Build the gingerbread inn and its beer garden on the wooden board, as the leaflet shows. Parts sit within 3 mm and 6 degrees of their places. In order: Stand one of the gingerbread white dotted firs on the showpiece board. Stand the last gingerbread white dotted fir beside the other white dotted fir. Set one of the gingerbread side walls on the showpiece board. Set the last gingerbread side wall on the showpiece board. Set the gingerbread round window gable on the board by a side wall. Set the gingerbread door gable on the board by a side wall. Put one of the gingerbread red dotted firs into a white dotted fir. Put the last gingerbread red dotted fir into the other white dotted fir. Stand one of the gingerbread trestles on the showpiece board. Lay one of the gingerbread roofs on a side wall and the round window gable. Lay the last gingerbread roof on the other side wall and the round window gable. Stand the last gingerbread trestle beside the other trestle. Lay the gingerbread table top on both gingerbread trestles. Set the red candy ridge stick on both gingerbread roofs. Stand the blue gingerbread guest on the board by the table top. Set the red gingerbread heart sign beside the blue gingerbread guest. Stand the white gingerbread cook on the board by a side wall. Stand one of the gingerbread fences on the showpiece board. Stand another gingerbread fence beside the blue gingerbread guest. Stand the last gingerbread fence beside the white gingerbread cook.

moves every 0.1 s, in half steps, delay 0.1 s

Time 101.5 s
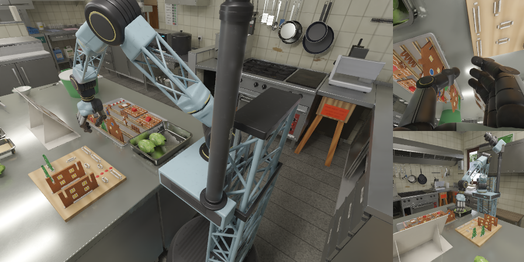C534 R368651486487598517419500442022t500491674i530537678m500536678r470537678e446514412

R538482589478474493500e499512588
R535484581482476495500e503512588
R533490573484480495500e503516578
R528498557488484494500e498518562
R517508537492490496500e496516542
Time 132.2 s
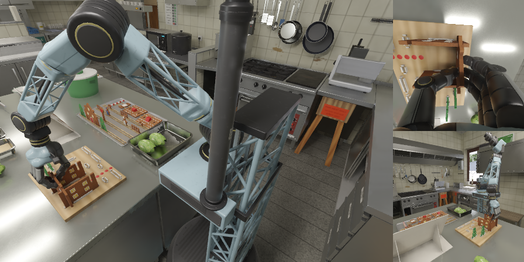C534 R359662395497600492439492421003t500489674i530515679m500515679r470515679e447518380

Ri500504499m500504499r500504499
Rt500496500i500505499m500505499r500505499
Rt500498502i500505500m500505500r500505500
Ri500506500m500506500r500506500
Ri500507501m500507501r500507501
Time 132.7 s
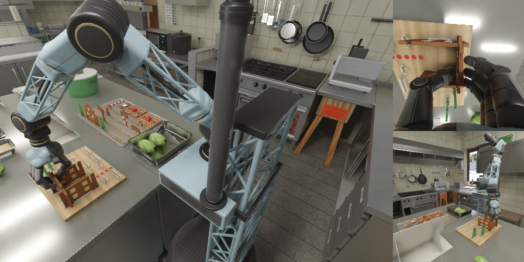C534 R359662394497600492439492421016t500482673i530521677m500521677r470521677e447518380

Rt500500501i500506500m500507500r500507500
Rt500500501i500506500m500507500r500507500
Ri500506500m500506500r500507500
Ri500506500m500505500
hold
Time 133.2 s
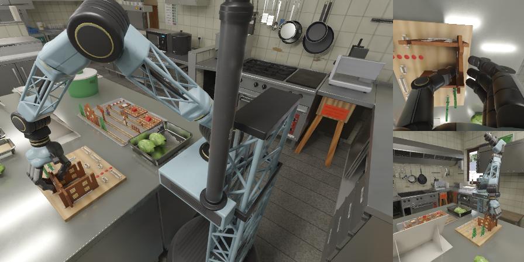C534 R359662394497600492439492421026t500481675i530530678m500531678r470531678e447518380

R500498500
R500486500
R500468500
R502442500
R500424506
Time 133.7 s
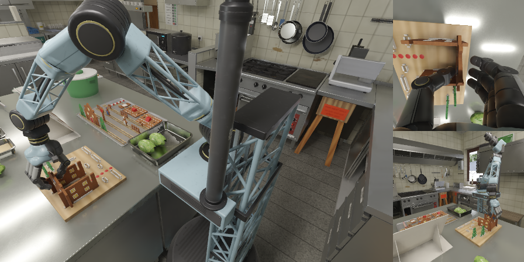C534 R359658394497600492439492421029t500481676i530534678m500534678r470534678e449516381

R493424534502500500500e528474511
R487438565502500502500e515482519
R481462587502500504500
R480482599504500506500
R478494603504500506500
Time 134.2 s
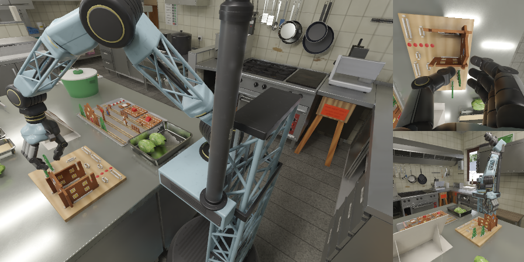C534 R356641406495600493439492421029t500481676i530534678m500534678r470534678e454510386

R478500601504500506500
R480502603504500506500e477514535
R482504603504500506500
R480502601504502506500
R480502603504502506500
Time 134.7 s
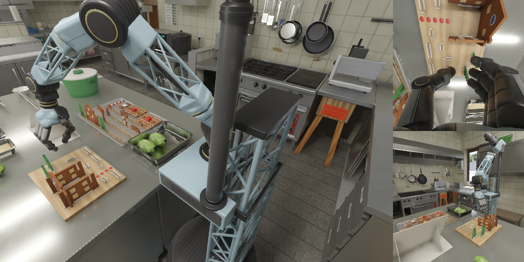C534 R350641434490599497440491421029t500481676i530534678m500534678r470534678e448513397

R478502603506500508500
R478502603506500508500e478518541
R480500603504500508500e476520541
R480502603504500506500e478522547
R480502603504500506500e480522551
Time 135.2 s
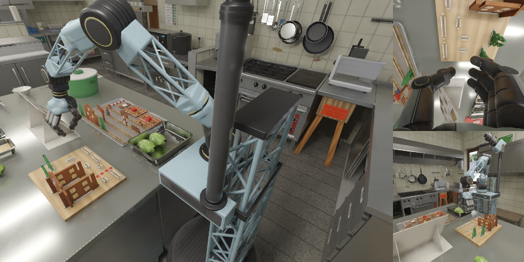C534 R344642463485599501440491421029t500481676i530534678m500534678r470534678e442518409

R480502603504500508500
R480500601504500508500
R480500603506500508500
R478500603506500508500
R480502603504502508500e482536555
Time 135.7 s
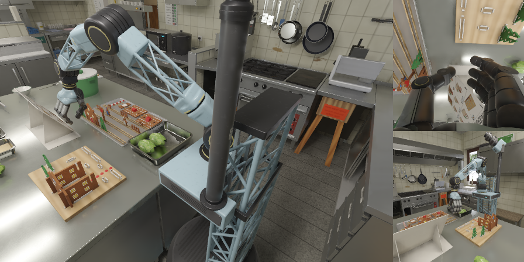C534 R338642491479598504440491420029t500481676i530534678m500534678r470534678e436525425

R480500603504500508500e482538555
R480500601504500506500
R480500603504500506500
R478502603504500508500
R480500603504500508500
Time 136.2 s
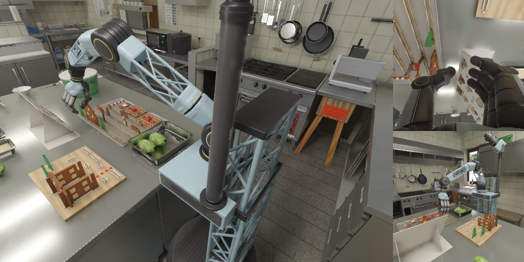C534 R332642519475596508441491420029t500481676i530534678m500534678r470534678e431536441

R480498601506500508500
R480500599506500508500e492556560
R482504593504500508500e492560560
R483508581504500508500
R489510565
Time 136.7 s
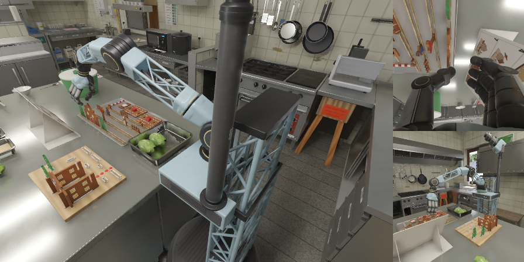C534 R326643546469595511441491420029t500481676i530534678m500534678r470534678e428552459

R492514540
R495516520502500504500
R498510508
hold
hold
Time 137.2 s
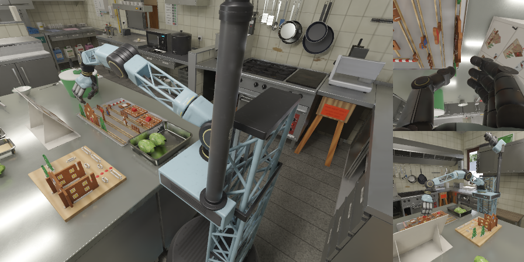C534 R324646556467593513442490419029t500481676i530534678m500534678r470534678e428561468

hold
hold
hold
hold
R500514498500502500500
R500530498
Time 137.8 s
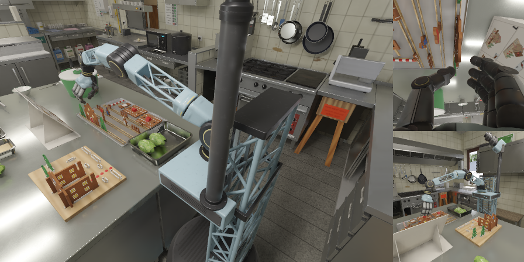C534 R324646556466593513441490420029t500481676i530534678m500534678r470534678e428560467

R498548498
R500556500
R502558500
R500550500
R500536500
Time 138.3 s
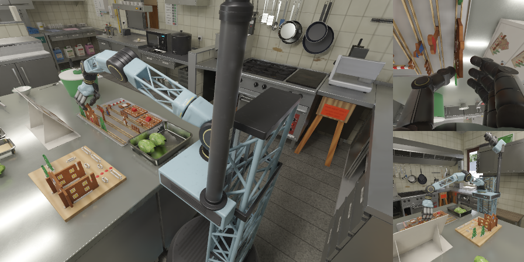C534 R323660556467593513441490420029t500481676i530534678m500534678r470534678e427565468

R500522500
R500508500
hold
hold
Rt500510498m500496501
hold
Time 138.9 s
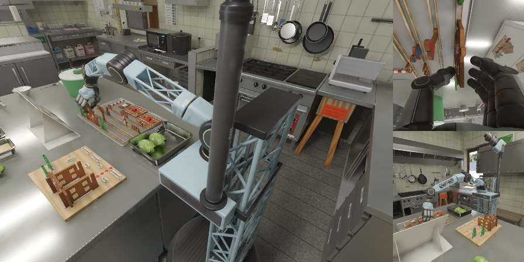C534 R323664556466593513441490420029t500482676i530534678m500534678r470534678e426567469

Rm500496501
Rm500496501
Rm500496501
Rm500495500
Rm500494500
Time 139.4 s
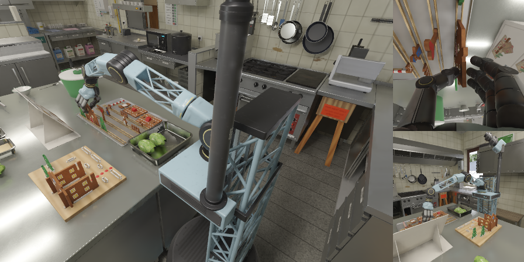C534 R323664556466593513441490420014t500491674i530534678m500528680r470534678e426567469

Rm500494499
Rm500494499
Rm500494499
Rm500494499
Rm500494499
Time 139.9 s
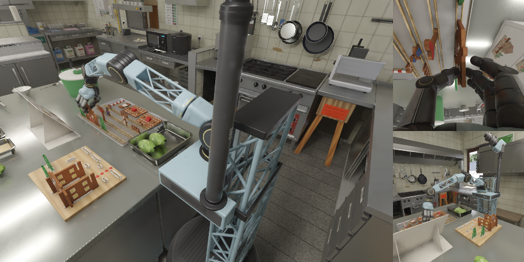C534 R323664556466593513441490420006t500491674i530534678m500520679r470534678e426567469

Rm500495500
R500492500t500501501m500495500
R502480498m500495500
R506468490m500493498
R509464478t500503500m500491497e499464472
R509472474500500498500e499466470
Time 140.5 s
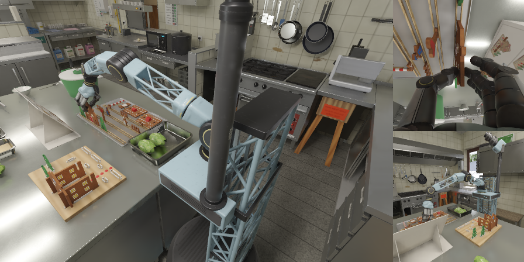C534 R324660555466593513441490420005t500490675i530534678m500517680r470534678e427564468

R507484478
R506494490
R504498496
hold
hold
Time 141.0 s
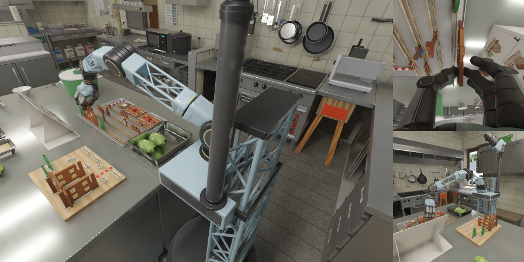C534 R325656551467593514441491420004t500489676i530534678m500517680r470534678e427558463

R505494486
R513490465
R522482439502502500500
R529480421
R534478407502500498500e517422425
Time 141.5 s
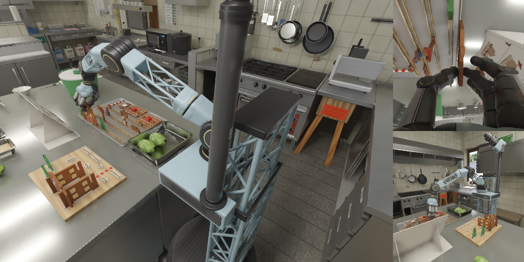C534 R328655544467593514440491420004t500489676i530534678m500517680r470534678e428550457

R536478404t500503497m500497498e519428423
R536478402t500503496e523432425
R534480403t500502496
R534480403500500496500t500503495m500495497
R536480402t500504496m500493497
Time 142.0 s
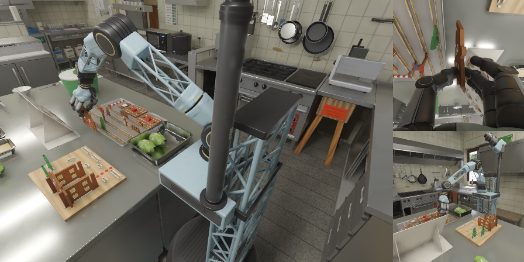C534 R338649518467593515440492420004t500490674i530534678m500517679r470534678e435530437

R536480404t500505498m500491497
R534480405502502498500e531456427
R534480405e531460423
R534480401500500496500
R536480404500500496500
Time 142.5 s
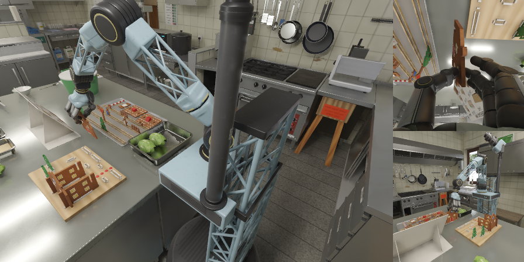C534 R347644491468593517440494420003t500490673i530534678m500516678r470534678e445515419

R534480407
R534480403502500498500
R534480403e541472428
R534480405
R534480405500502496500
